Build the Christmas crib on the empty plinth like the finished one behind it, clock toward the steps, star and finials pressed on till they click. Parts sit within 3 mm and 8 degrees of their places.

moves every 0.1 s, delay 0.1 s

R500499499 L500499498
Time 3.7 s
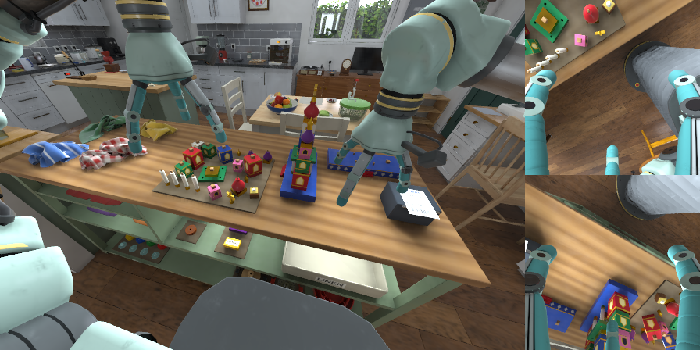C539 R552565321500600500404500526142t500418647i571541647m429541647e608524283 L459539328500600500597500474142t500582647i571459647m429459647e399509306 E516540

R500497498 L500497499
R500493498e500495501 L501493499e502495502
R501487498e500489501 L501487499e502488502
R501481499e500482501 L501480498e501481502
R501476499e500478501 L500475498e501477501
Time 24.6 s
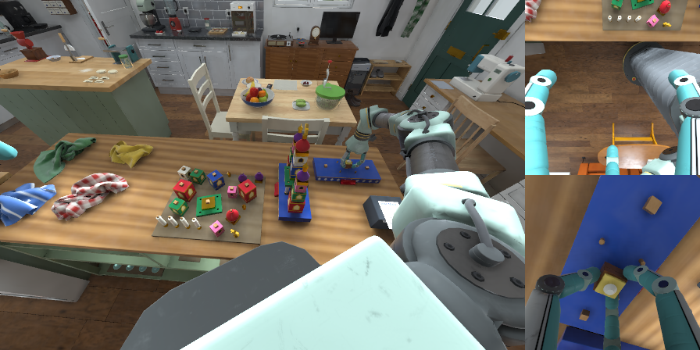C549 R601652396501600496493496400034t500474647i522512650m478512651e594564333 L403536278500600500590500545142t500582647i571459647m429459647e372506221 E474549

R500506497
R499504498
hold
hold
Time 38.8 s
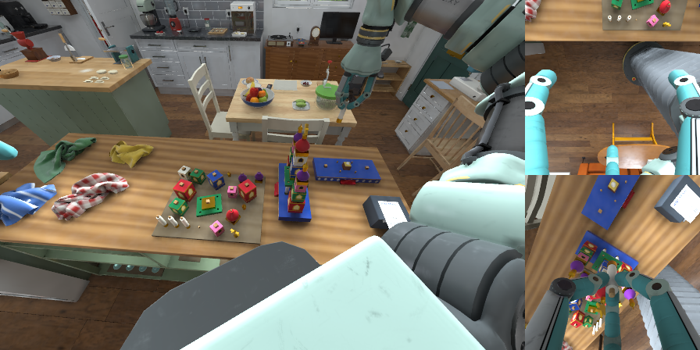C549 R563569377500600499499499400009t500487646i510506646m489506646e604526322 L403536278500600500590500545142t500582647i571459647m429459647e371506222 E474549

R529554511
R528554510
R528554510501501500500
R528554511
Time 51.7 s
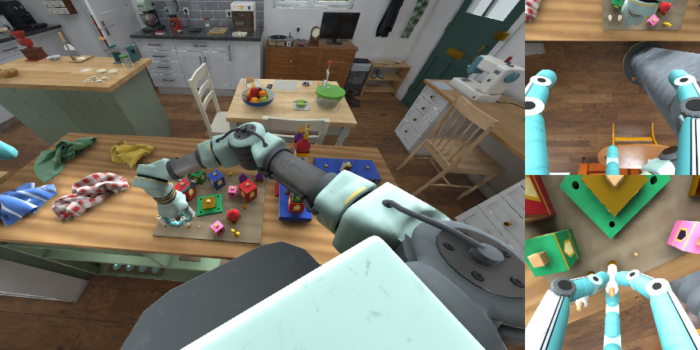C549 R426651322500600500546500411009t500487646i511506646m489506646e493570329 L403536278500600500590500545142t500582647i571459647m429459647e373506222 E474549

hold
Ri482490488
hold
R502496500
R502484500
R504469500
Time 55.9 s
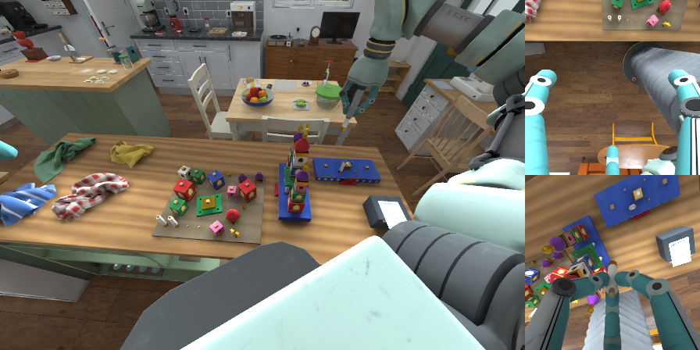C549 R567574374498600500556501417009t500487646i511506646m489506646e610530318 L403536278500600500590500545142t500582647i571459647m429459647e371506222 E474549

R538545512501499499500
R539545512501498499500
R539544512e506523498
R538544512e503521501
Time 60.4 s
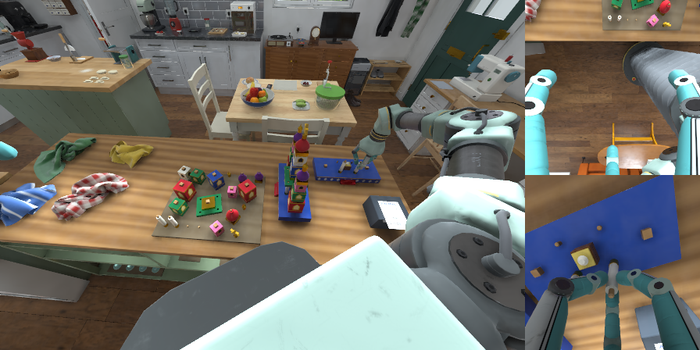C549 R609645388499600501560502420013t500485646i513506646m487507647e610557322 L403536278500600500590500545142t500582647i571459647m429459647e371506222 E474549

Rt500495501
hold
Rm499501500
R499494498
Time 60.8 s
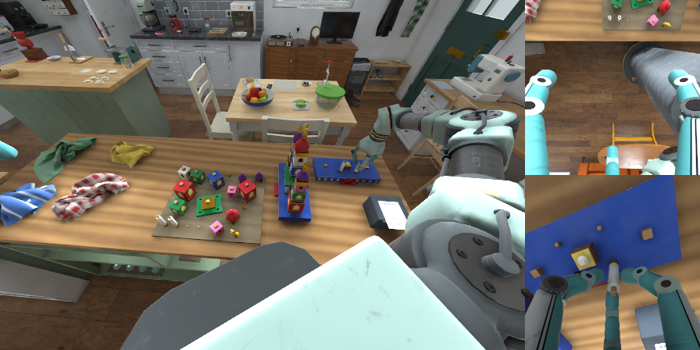C549 R609645388499600501560502420026t500479646i518510646m482510646e610557322 L403536278500600500590500545142t500582647i571459647m429459647e371506222 E474549

R498483498
R495469497
R489455495500499500500
R481447492
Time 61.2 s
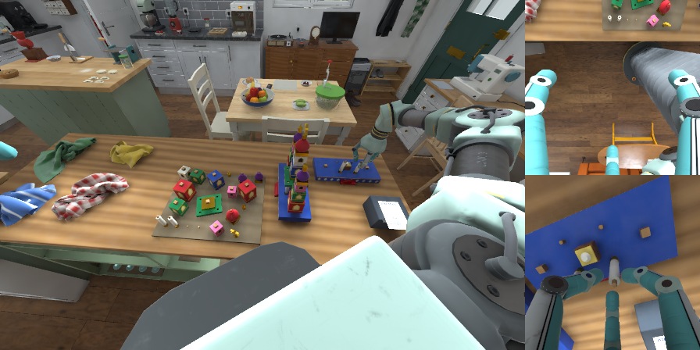C549 R608640388499600501560502420027t500478647i519510646m481511647e611555321 L403536278500600500590500545142t500582647i571459647m429459647e371506221 E474549

R474444489500499500500
R468444488501499500500e506483492
R464446487501498500500
R462448486
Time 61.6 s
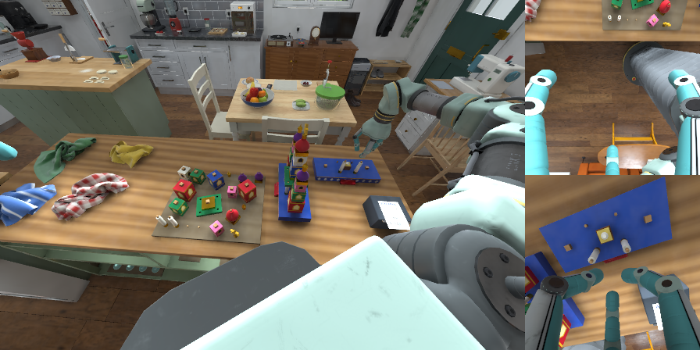C549 R600620385499600502561503421027t500478647i519510646m481511647e616550316 L403536278500600500590500545142t500582647i571459647m429459647e371506222 E474549

R460450485500498500500
R459451485500498500500
R459451485500498500500
R459450485500498500500
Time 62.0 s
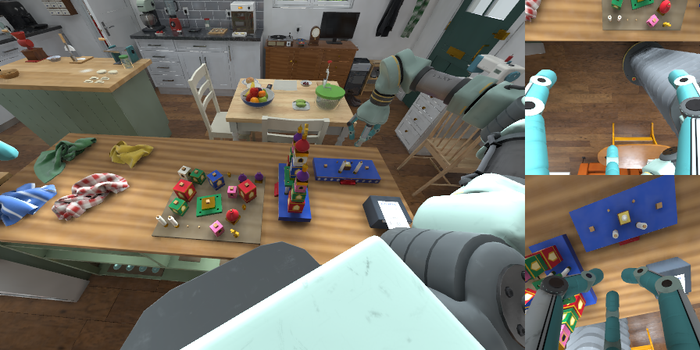C549 R587604381499600503563503422027t500478647i519510646m481511647e617545314 L403536278500600500590500545142t500582647i571459647m429459647e371506222 E474549

R459450485501498500500
R458451485
R457454484501498500500
R454458483
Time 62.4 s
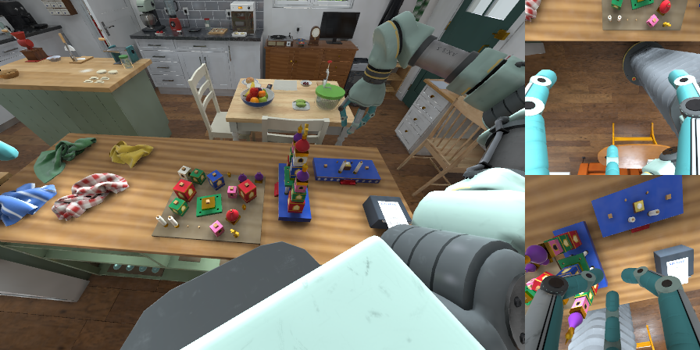C549 R570584375499600505565504424027t500478647i519510646m481511647e613538317 L403536278500600500590500545142t500582647i571459647m429459647e371506222 E474549

R450463481500498500500
R446469480500498501500e474473515
R444476480501498501500
R442482479
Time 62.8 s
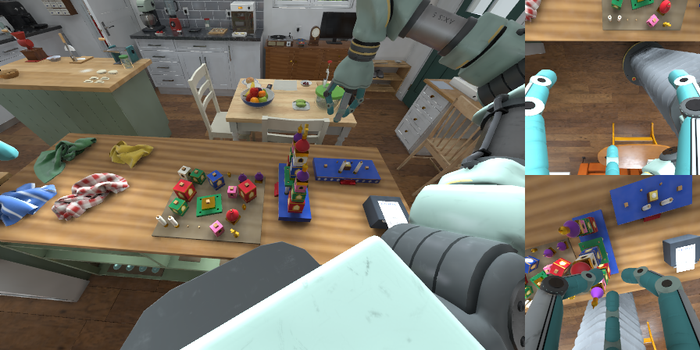C549 R552570369499600505567505426027t500478647i519510646m481511647e605529322 L403536278500600500590500545142t500582647i571459647m429459647e371506222 E474549

R440490479501498500500
R440497478
R440504479501498501500
R441509479
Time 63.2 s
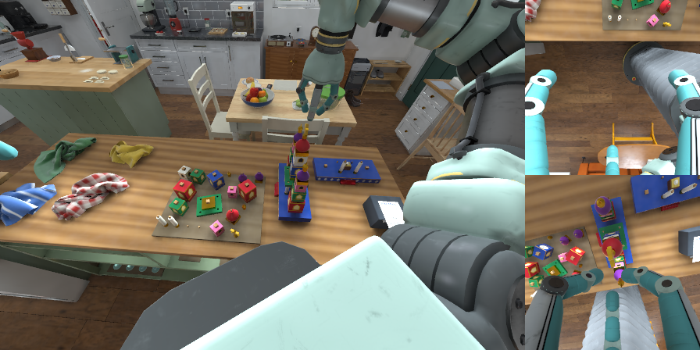C549 R530566361499600507568506427027t500478647i519510646m481511647e593522329 L403536278500600500590500545142t500582647i571459647m429459647e372506222 E474549

R442514479501498501500
R443519479
R445524480501498501500
R447528481501498501500
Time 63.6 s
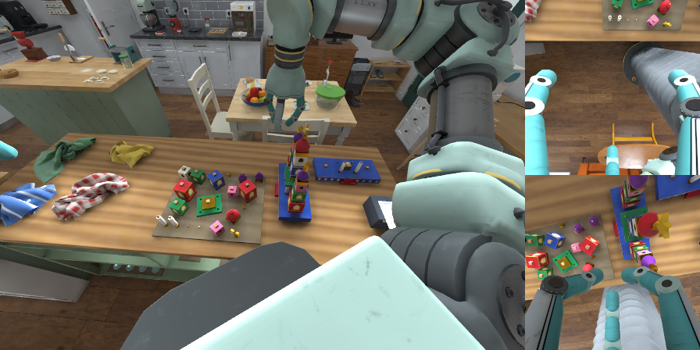C549 R511570355498600508570507429027t500478647i519510646m481511647e578521337 L403536278500600500590500545142t500582647i571459647m429459647e372506222 E474549

R449531482501498501500
R450533482501498501500
R451535482
R451535482501498501500
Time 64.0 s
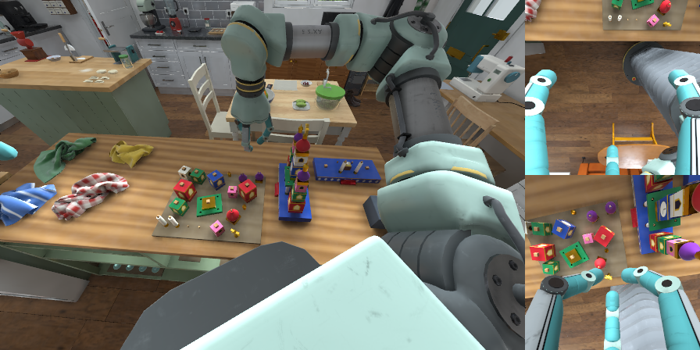C549 R491581348498600509571507430027t500478647i519510646m481511647e560526343 L403536278500600500590500545142t500582647i571459647m429459647e372506222 E474549

R451535482
R451535482501498501500
R451535483501498501500
R452535482
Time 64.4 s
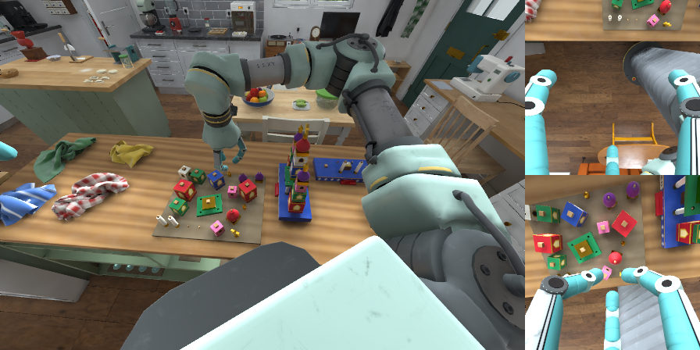C549 R470596341497600510573509432027t500478647i519510646m481511647e541534346 L403536278500600500590500545142t500582647i571459647m429459647e372506222 E474549

R452535483501498501500
R452535482
R452535483501498501500
R452535483502498501500
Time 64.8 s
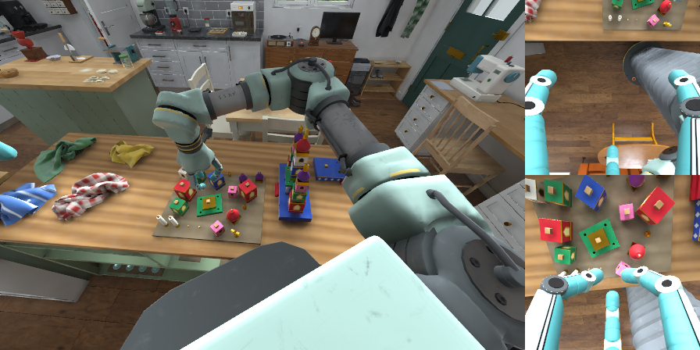C549 R451610334497599510575509434027t500478647i519510646m481511647e522543344 L403536278500600500590500545142t500582647i571459647m429459647e372506222 E474549

R452535483
R453534483501498501500
R455534483501498501500
R458532484
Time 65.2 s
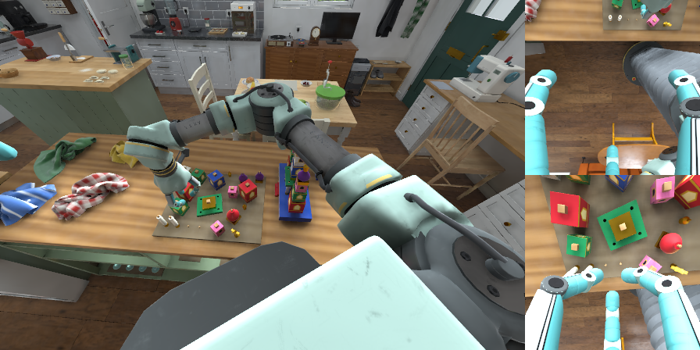C549 R433624328496599511576510436027t500478647i519510646m481511647e503553337 L403536278500600500590500545142t500582647i571459647m429459647e372506222 E474549

R464529486502498501500
R471526489
R479521492
R487516495
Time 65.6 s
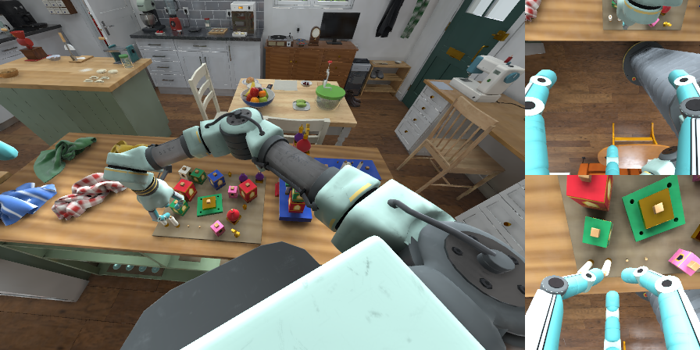C549 R418635323496599513577511438027t500478647i519510646m481511647e489561327 L403536278500600500590500545142t500582647i571459647m429459647e373506222 E474549

R495509497
hold
hold
hold
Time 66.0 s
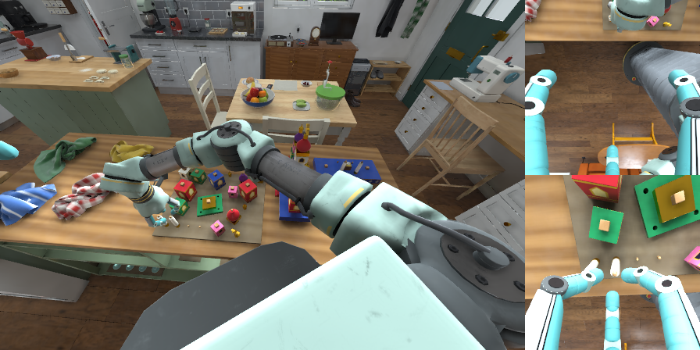C549 R415640322495599513577512438027t500478647i519510646m481511647e486565324 L403536278500600500590500545142t500582647i571459647m429459647e373506222 E474549

hold
hold
R502499500
R503499501
hold
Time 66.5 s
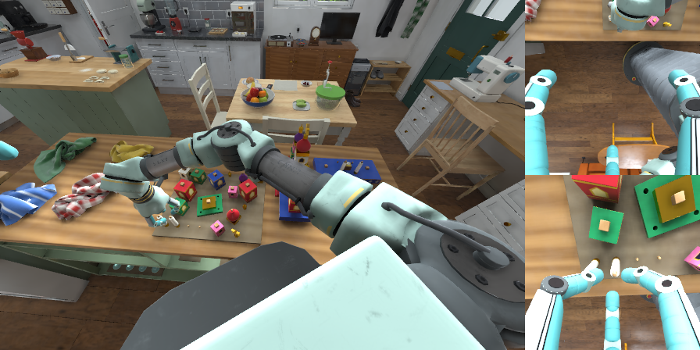C549 R415640322495599513577512438027t500478647i519510646m481511647e486565324 L403536278500600500590500545142t500582647i571459647m429459647e373506222 E474549

hold
hold
R502507499
R502516499
R503521499
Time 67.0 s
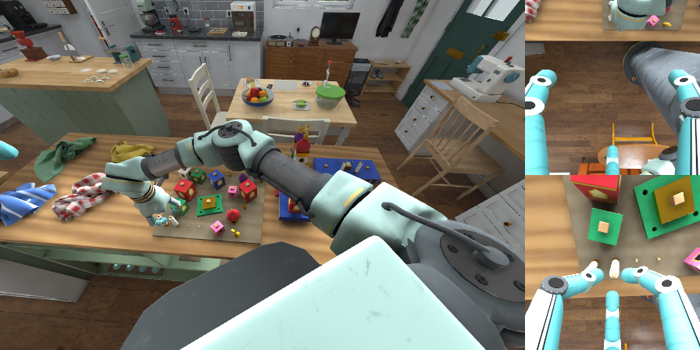C549 R415641322495599513577512438027t500478647i519510646m481511647e486565324 L403536278500600500590500545142t500582647i571459647m429459647e373506222 E474549

R502519500
R502516500
R502512500
hold
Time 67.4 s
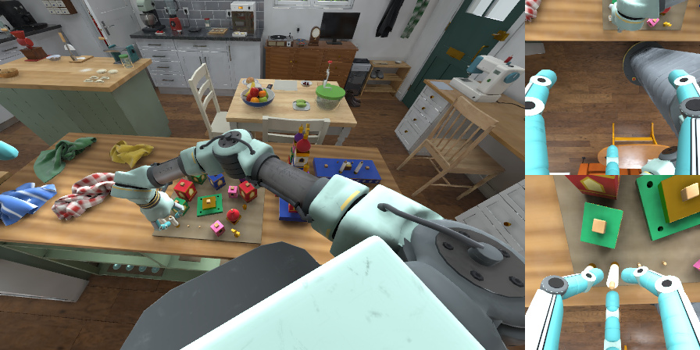C549 R415649322495599513577512438027t500478647i519510646m481511647e486571322 L403536278500600500590500545142t500582647i571459647m429459647e373506222 E474549

R502502499
hold
hold
hold
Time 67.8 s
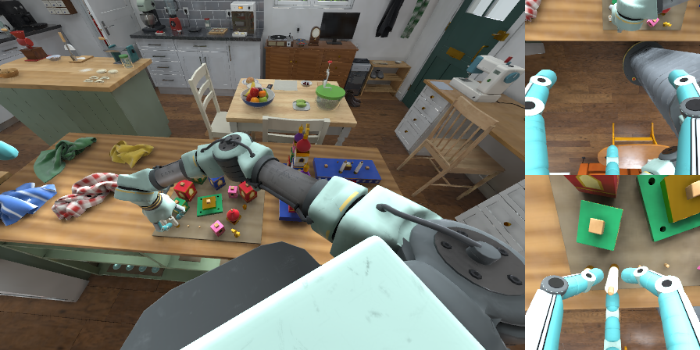C549 R415651322495599513577512438027t500478647i519510646m481511647e486572322 L403536278500600500590500545142t500582647i571459647m429459647e373506222 E474549

Rt500504500i497499500m503498500
Rt500505500i496498500m504498500
Rt500505500m504498500
Rt500505500i496498500m504498500
Rt500505500i496498500m504497500
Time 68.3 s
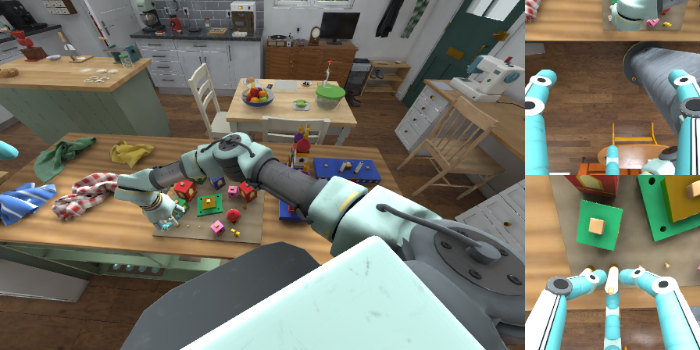C549 R415651322495599513577512438020t500483647i516509646m484509647e486572322 L403536278500600500590500545142t500582647i571459647m429459647e373506222 E474549

Rt500505500i496498500m504497500
Rt500505500i496498500m504497500
Rt500501499i499500499m501499499
Rt500506496i492495495m509495495
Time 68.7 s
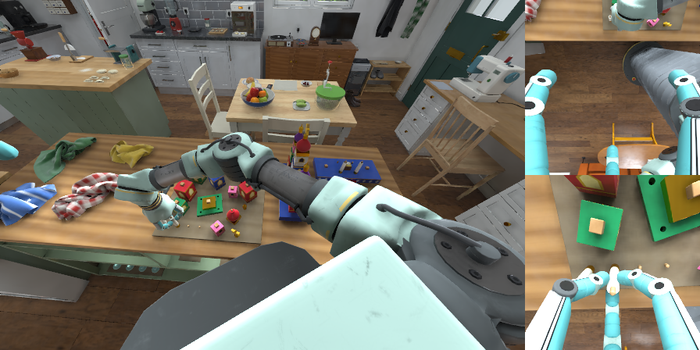C549 R415651322495599513577512438012t500487647i513508647m487507647e486572322 L403536278500600500590500545142t500582647i571459647m429459647e373506222 E474549

Rt500512493i485491490m516491490
Rt500516491i480488487m520489486
Ri481489488m520489487
Rm519490488
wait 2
R503483500
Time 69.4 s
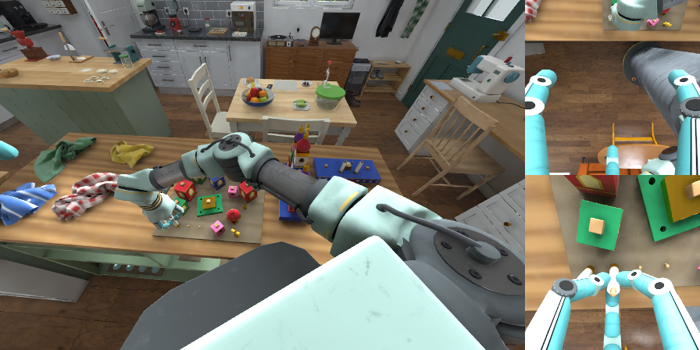C549 R415651322495599513577512438009t500489646i512507645m489506646e486572322 L403536278500600500590500545142t500582647i571459647m429459647e373506222 E474549

R504467501
R508451503
R514445504499502500500
R521442508499503500500
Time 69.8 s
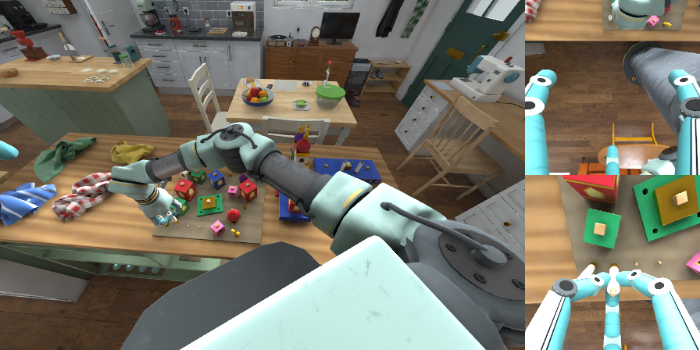C549 R416641323495599513577512438009t500489646i512507645m489506646e487565325 L403536278500600500590500545142t500582647i571459647m429459647e373506222 E474549

R528444511499504500500
R535449515500504500500
R540454517500504499500
R545459519500504499500
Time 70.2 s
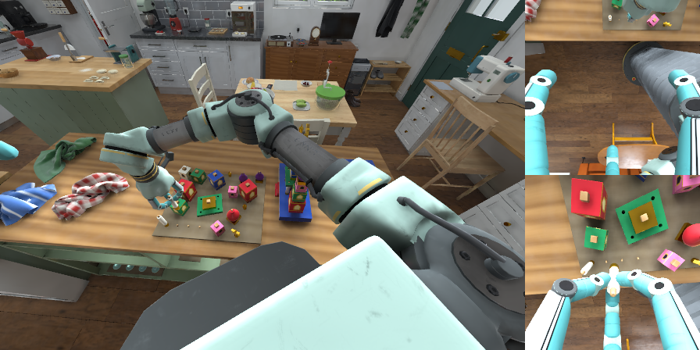C549 R425621327495599513574512434009t500489646i512507645m489506646e496551333 L403536278500600500590500545142t500582647i571459647m429459647e373506222 E474549

R548462520499504499500
R549465521499504500500e546481518
R549465522499504500500
R549465522500504499500
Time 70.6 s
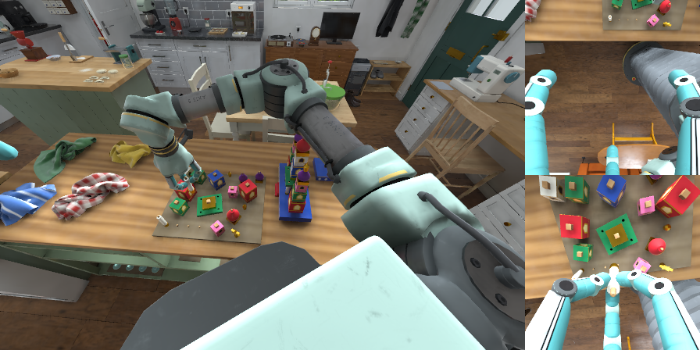C549 R442607335496599513571512431009t500489646i512507645m489506646e513540341 L403536278500600500590500545142t500582647i571459647m429459647e372506222 E474549

R550465521500504499500
R549465521500504499500
R549466521499503500500
R549466522500503500500
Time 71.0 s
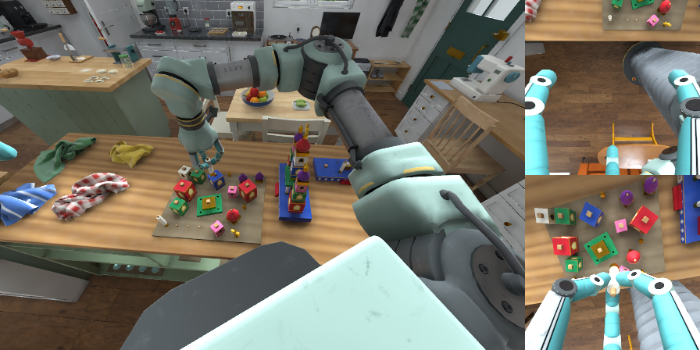C549 R459594343497599513567511427009t500489646i512507645m489506646e531532344 L403536278500600500590500545142t500582647i571459647m429459647e372506221 E474549

R550466522500504499500
R550465521500504499500
R549465521499504499500
R549466521500504500500
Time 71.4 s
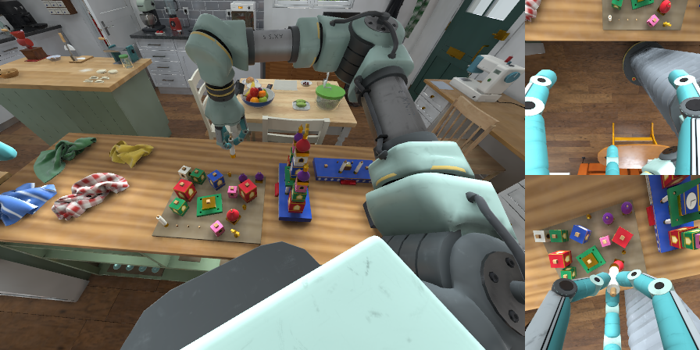C549 R477582352498599513564511424009t500489646i512507645m489506646e549525344 L403536278500600500590500545142t500582647i571459647m429459647e372506221 E474549

R549466521500504500500
R549466521500504499500
R549466522500504499500
R550468522500504499500
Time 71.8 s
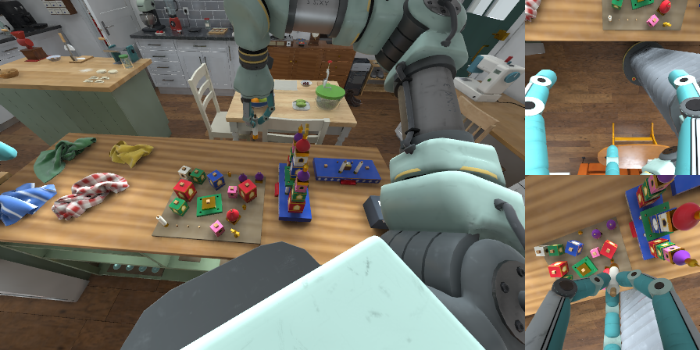C549 R493571359498599512561511421009t500489646i512507645m489506646e565518339 L403536278500600500590500545142t500582647i571459647m429459647e372506221 E474549

R551470522500504500500
R552473522500504500500
R553477523500504499500
R555484524500504499500
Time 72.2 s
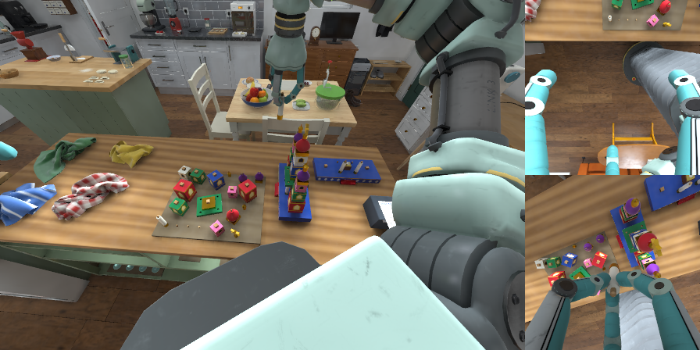C549 R514558369499599512556510418009t500489646i512507645m489506646e578514334 L403536278500600500590500545142t500582647i571459647m429459647e372506222 E474549

R556491525500504499500
R555502524500504500500
R554513524500504499500
R550525522500504499500
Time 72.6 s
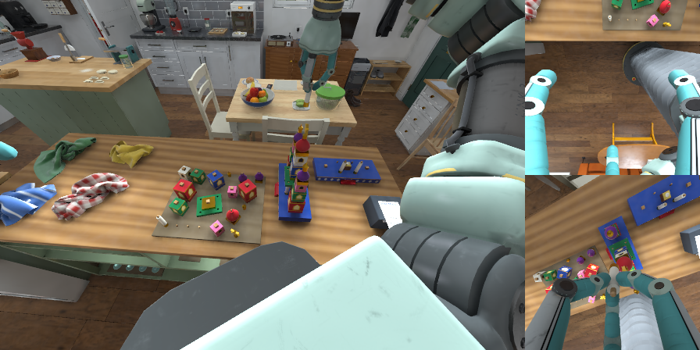C549 R534555379500599511552510415009t500489646i512507645m489506646e587515329 L403536278500600500590500545142t500582647i571459647m429459647e372506222 E474549

R547533520500504499500
R542540518500504500500
R538544516500504500500
R535546515500504500500
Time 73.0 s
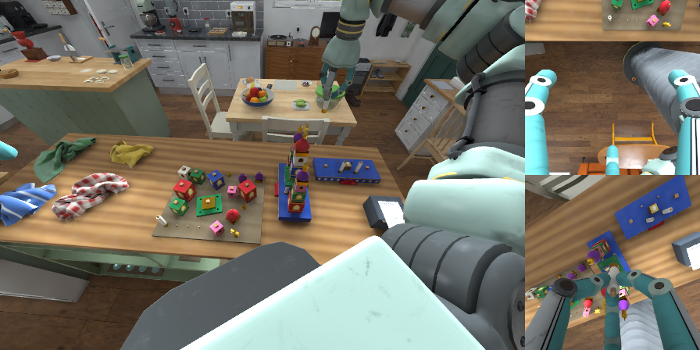C549 R552566387501599511547509412009t500489646i512507645m489506646e596523328 L403536278500600500590500545142t500582647i571459647m429459647e372506222 E474549

R534548514500504499500
R534548514500504499500
R533549514501504500500
R533548514501504500500
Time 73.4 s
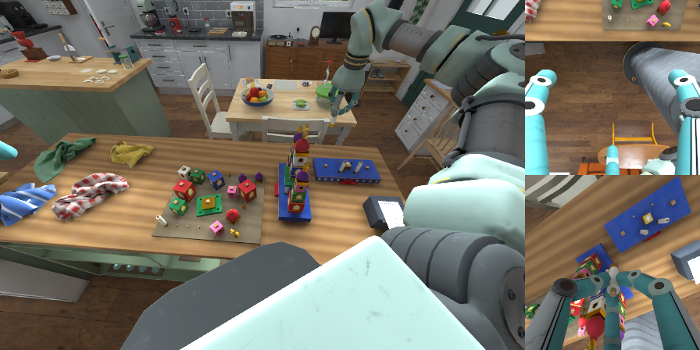C549 R565585393502599510543508410009t500489646i512507645m489506646e601533327 L403536278500600500590500545142t500582647i571459647m429459647e371506222 E474549

R533548514501504500500
R533548513500504500500
R532549513500504500500
R531550513500504499500
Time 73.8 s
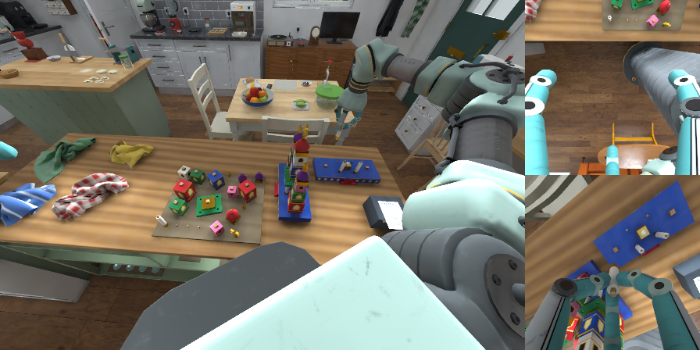C549 R577604399502599510538508408009t500489646i512507645m489506646e603542328 L403536278500600500590500545142t500582647i571459647m429459647e371506222 E474549

R528551512501504499500
R523550509501504500500
R519548507501504500500
R513542504500503500500
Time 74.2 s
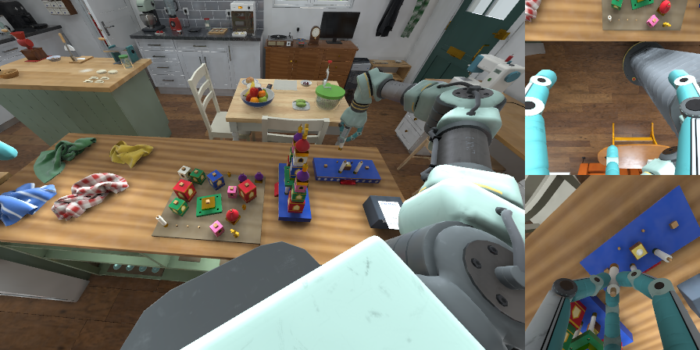C549 R587621404504600509534508406009t500489646i512507645m489506646e600551331 L403536278500600500590500545142t500582647i571459647m429459647e371506221 E474549

R508536502500502500500
R504527500
R501520499501501499500
R500510498
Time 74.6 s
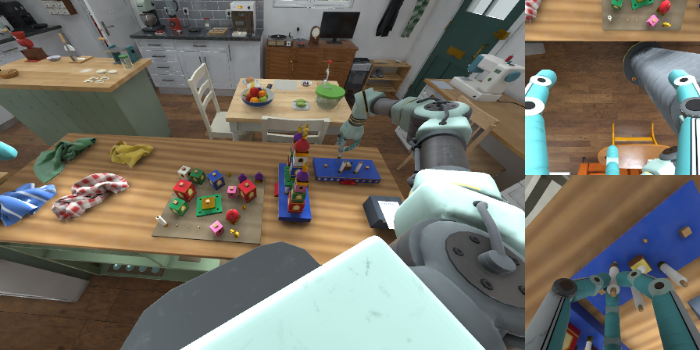C549 R592637406503600509530507405009t500489646i512507645m489506646e596559333 L403536278500600500590500545142t500582647i571459647m429459647e371506221 E474549

R499503498
hold
hold
Ri482488488m520491488
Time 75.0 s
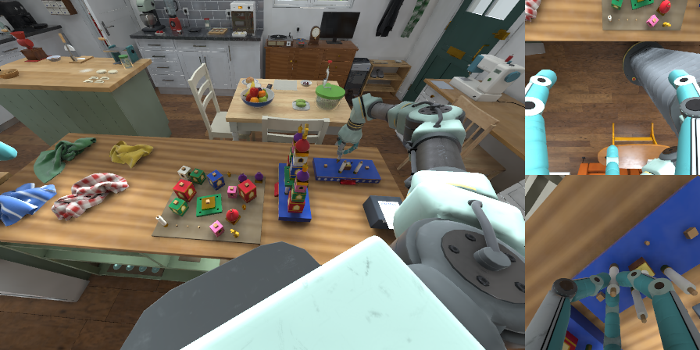C549 R592642406504599509530508405009t500489646i512507645m489506646e595560333 L403536278500600500590500545142t500582647i571459647m429459647e371506221 E474549

hold
hold
R497497498
hold
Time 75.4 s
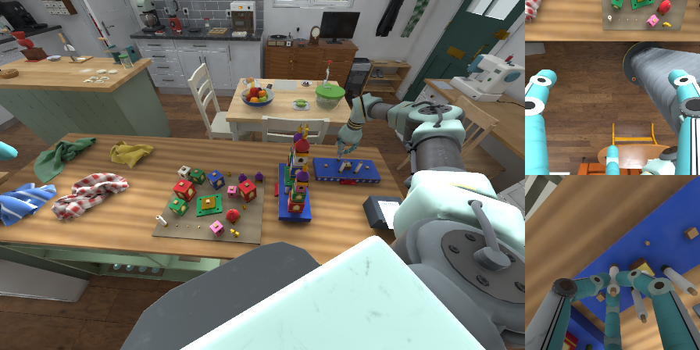C549 R592642406504599509530508405009t500489646i512506645m489507646e595560333 L403536278500600500590500545142t500582647i571459647m429459647e371506221 E474549

hold
hold
R500499497499500501500
R500500496
R500502496
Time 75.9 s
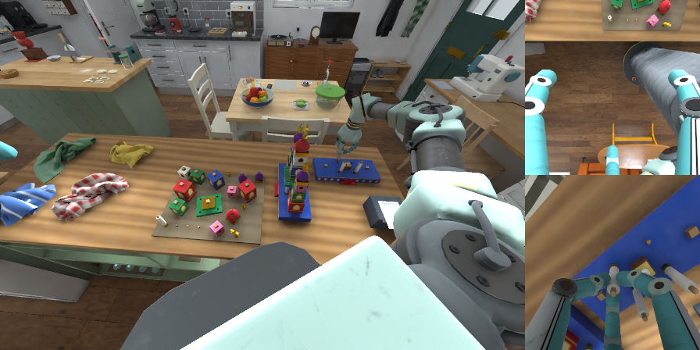C549 R592641406504600509530508405009t500489646i512506645m489507646e595560334 L403536278500600500590500545142t500582647i571459647m429459647e371506221 E474549

R499503497
R500504498
R499504498
R499504498
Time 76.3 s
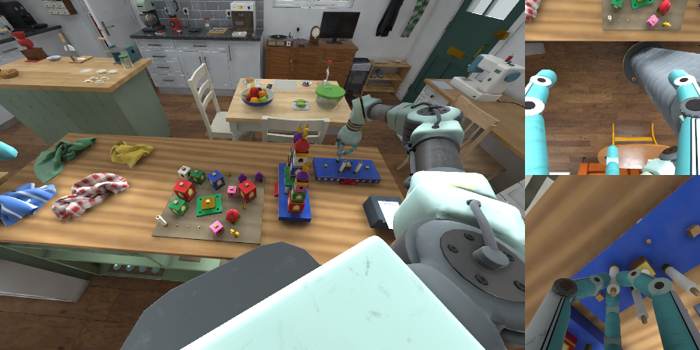C549 R592643406503600508530507405009t500489646i512506645m489507646e595561334 L403536278500600500590500545142t500582647i571459647m429459647e371506221 E474549

R499503498t501514493i481489488m519490488
hold
hold
R500498498
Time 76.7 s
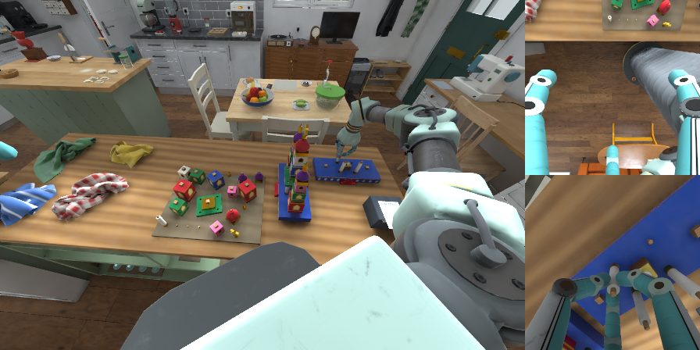C549 R592645406503600508530507405009t500489646i512506645m489507646e594562334 L403536278500600500590500545142t500582647i571459647m429459647e371506221 E474549

hold
hold
Rt500511494i485492491m514492491
Rt500504498i495497497m505497497
Rt500499500i501500500m499500500
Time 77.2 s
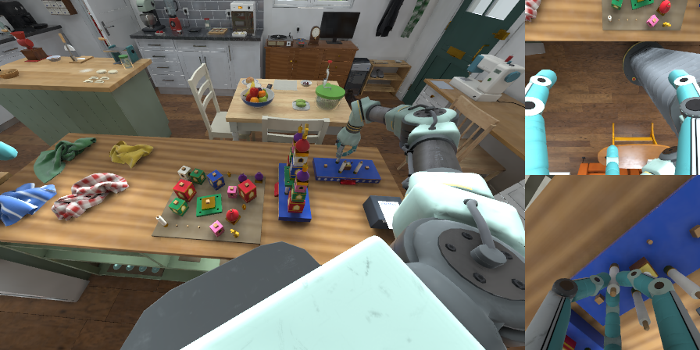C549 R592645406503600508530507405009t500489646i512507646m489507646e594562334 L403536278500600500590500545142t500582647i571459647m429459647e371506221 E474549

Rt500498500i502501500m498501500
Rt500497500i503501500m498502500
Rt500496500i503502500m497502500
Rt500492500i506504500m494503500
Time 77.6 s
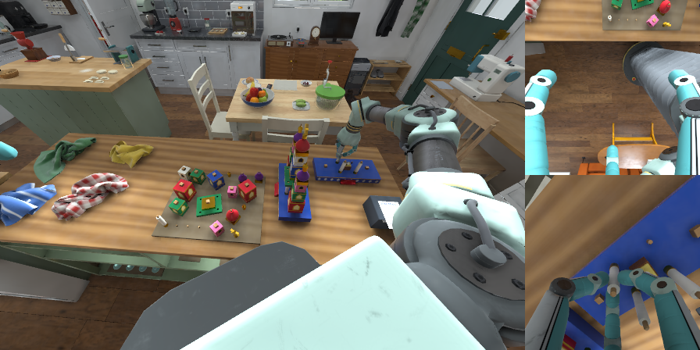C549 R592645406503600508530507405014t500486646i514508646m487508646e594562334 L403536278500600500590500545142t500582647i571459647m429459647e372506222 E474549

Ri504503500m495502500
hold
Ri501500501
R499496498i500500501
R498485498
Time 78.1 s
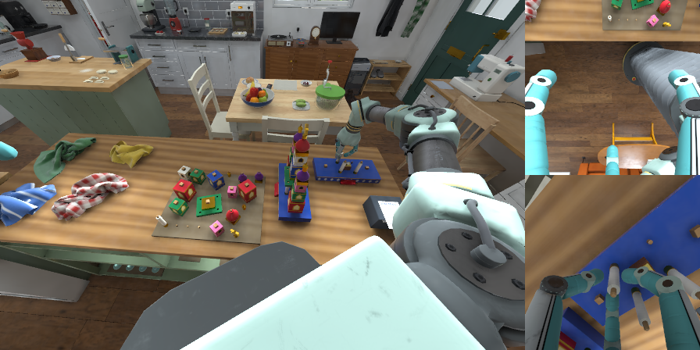C549 R592645406503600508530507405027t500479646i519511646m482510646e594562334 L403536278500600500590500545142t500582647i571459647m429459647e371506221 E474549

R496472497
R491456495
R486446491500498501500
R479441489500497501500
